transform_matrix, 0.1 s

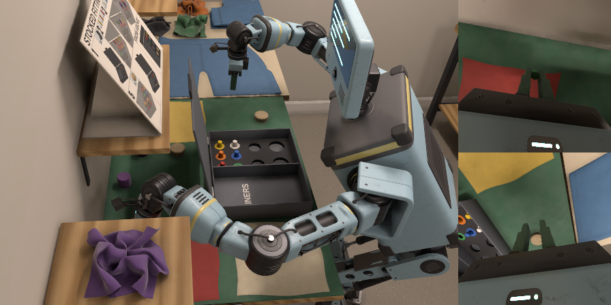R 586 -268 141, 6 1 -100, 20 -98 0, 22. L 710 433 63, 42 13 -90, 27 -96 -1, 15. Base. Camera 284 1167 1126, 15 -73 -67, -97 -24 3
right matrix: 0.979 0.198 0.057 0.586 0.197 -0.980 0.012 -0.268 0.058 0.000 -0.998 0.141; gripper: 0.022
left matrix: 0.869 0.270 0.415 0.710 0.239 -0.963 0.127 0.433 0.434 -0.011 -0.901 0.063; gripper: 0.015
base: 0.000 0.000 0.000

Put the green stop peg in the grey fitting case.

right matrix: 0.979 0.198 0.057 0.586 0.197 -0.980 0.011 -0.268 0.058 0.001 -0.998 0.141
left matrix: 0.874 0.261 0.411 0.678 0.231 -0.965 0.121 0.429 0.428 -0.011 -0.904 0.067; gripper: 0.009
